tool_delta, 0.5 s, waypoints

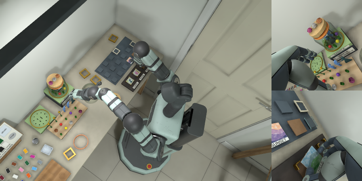R 256 1481 871, 1 100 0, 37 0 93, 26, tips 13 13 91, 14 65 91, 5 37 55, -8 35 49. L -156 1259 475, 0 100 0, 96 0 -28, 81, tips 13 10 103, 18 -89 104, 3 -89 105, -11 -90 102. Base. Camera 1526, 13 91 39, 99 -14 0

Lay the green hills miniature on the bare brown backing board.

R490495509500500524485t500504499i501495498m500500500r500500500 L500500500
